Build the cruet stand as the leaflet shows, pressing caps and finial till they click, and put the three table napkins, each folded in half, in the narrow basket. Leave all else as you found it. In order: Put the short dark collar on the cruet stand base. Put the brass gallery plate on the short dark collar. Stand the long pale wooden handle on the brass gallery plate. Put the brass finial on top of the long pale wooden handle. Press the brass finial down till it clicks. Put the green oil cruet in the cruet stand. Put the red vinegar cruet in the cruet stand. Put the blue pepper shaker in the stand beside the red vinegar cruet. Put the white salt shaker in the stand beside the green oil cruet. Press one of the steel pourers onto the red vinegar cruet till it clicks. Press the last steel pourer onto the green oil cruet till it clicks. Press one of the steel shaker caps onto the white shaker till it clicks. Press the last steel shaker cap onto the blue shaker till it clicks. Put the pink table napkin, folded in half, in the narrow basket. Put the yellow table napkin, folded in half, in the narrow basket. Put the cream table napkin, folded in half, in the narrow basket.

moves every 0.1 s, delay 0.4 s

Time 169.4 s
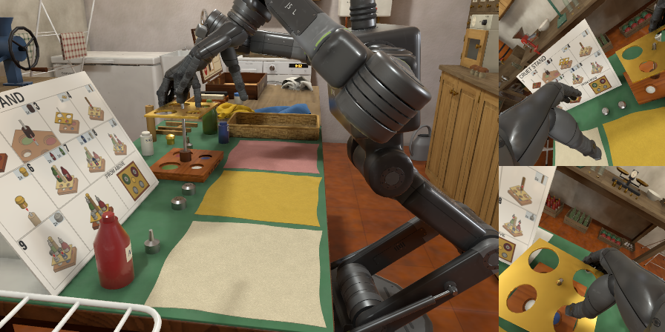C521 R454556507501597476402505517079t515501624i521597626m504591625r487592622l472596607e490519593 L482536442500600500600500503096t515512623i521394624m504394625r487393622l472396602e545526385

R501504501t497541495r501494500l499493502
R501503501
R501503501
R501503501r501496500e500499500
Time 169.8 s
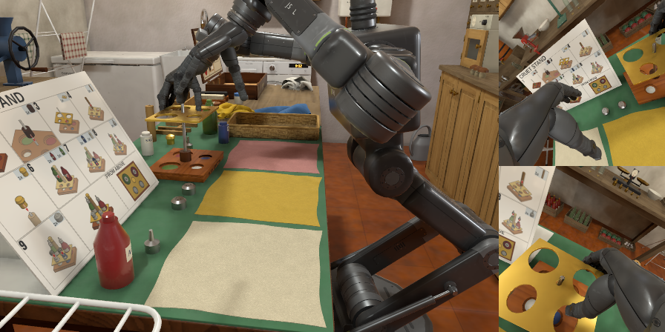C521 R455558507501597476402505517079t515501624i521597626m504591625r487592622l472596607e489521593 L482536442500600500600500503096t515512623i521394624m504394625r487393622l472396602e545526385

R501503501
R501503501
R501504501
R501504501
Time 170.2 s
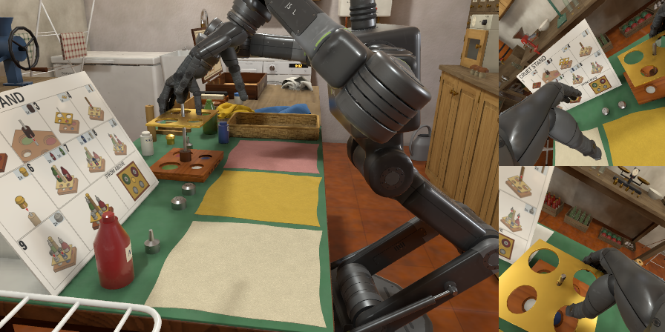C521 R454561507501597476402505517079t514500624i521597626m504591625r487592621l472595607e489522593 L482536442500600500600500503096t515512623i521394624m504394625r487393622l472396602e545526385

R501503501
R501503501
R501503501
R501503501t500541495i500482502r500495501l499493503
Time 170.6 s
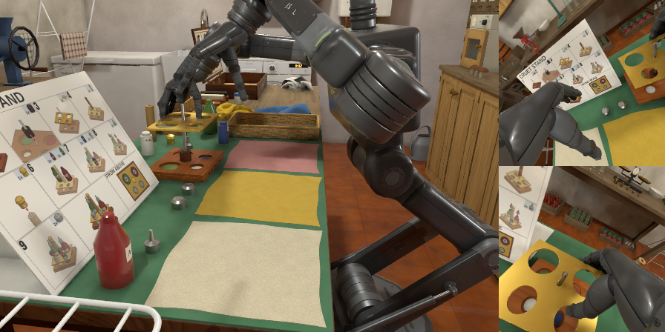C521 R454563507501597476402505517079t514500624i521597626m504591625r488593621l472595607e489522593 L482536442500600500600500503096t515512623i521394624m504394625r487393622l472396602e545526385

R501503501
R501503501
R501503501
R501503501r501494500l500491503
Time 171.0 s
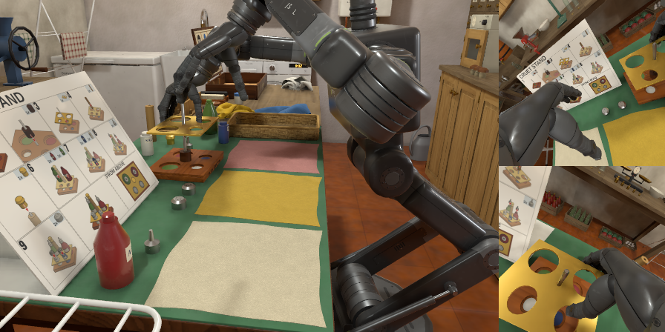C521 R454566507501597476402505517079t514500624i521597626m504591625r488593621l472595607e489524593 L482536442500600500600500503096t515512623i521394624m504394625r487393622l472396602e545526385

R502504501
R502504501
R501503501l499493502
R501503501
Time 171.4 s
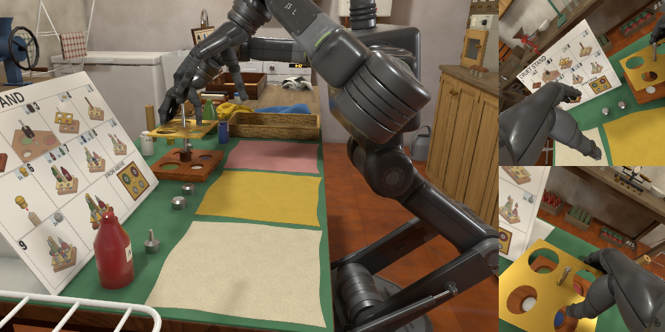C521 R454568507501597476401505516079t514500624i520597626m504591625r487593622l472596607e489525593 L482536442500600500600500503096t515512623i521394624m504394625r487393622l472396602e545526385

R501503501
R501503501
R501504501
R501504501
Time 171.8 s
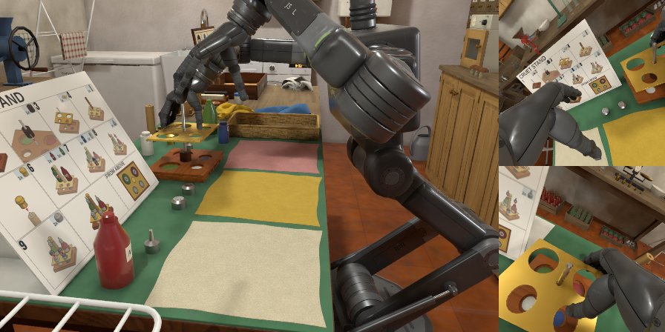C521 R454571507501597476402505517079t515500624i520597626m504591625r487592622l472595607e489527593 L482536442500600500600500503096t515512623i521394624m504394625r487393622l472396602e545526385

R501503501
R501503500
R501503500
R501503501
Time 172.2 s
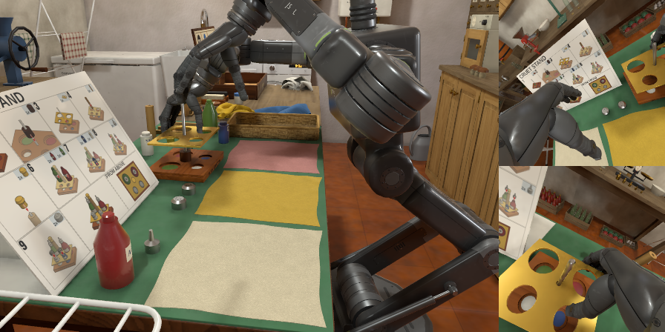C521 R454573507501597476402505517079t515500624i520597626m504591625r487592622l472595607e489528593 L482536442500600500600500503096t515512623i521394624m504394625r487393622l472396602e545526385

R501503501
R501504501
R501504500e500500499
R501504501
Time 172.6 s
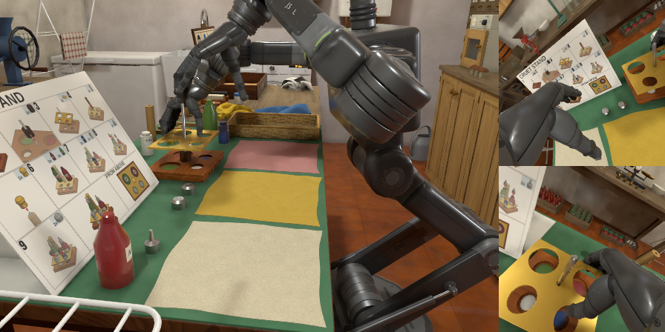C521 R454575507501597476402505517079t515500624i520597626m504591625r487592622l471595607e489530593 L482536442500600500600500503096t515512623i521394624m504394625r487393622l472396602e545526385

R501503501l500493503
R501503500
R501503500
R502503501l500490503
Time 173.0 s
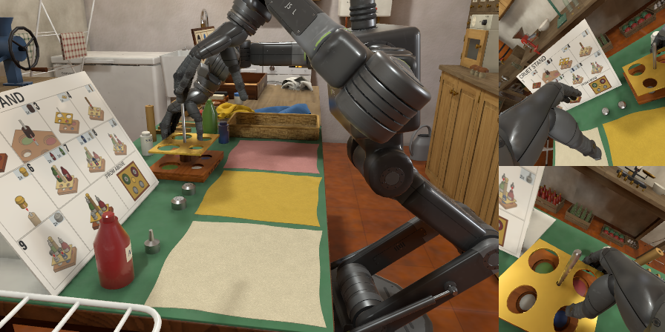C521 R454578507501597476402505517079t515500624i520597626m504591625r487592622l471595607e489531593 L482536442500600500600500503096t515512623i521394624m504394625r487393622l472396602e545526385

R502504501
R501504500
R501504500r500495500l500493502
R501503500
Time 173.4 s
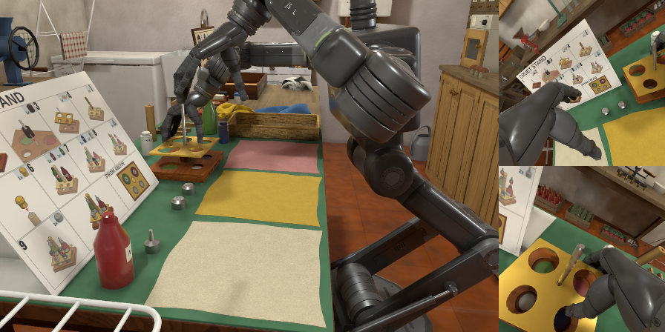C521 R454580507501597476402505517079t515500624i520597626m504591625r487592622l472595607e489532593 L482536442500600500600500503096t515512623i521394624m504394625r487393622l472396602e545526385

R501503500
R501498501
hold
hold
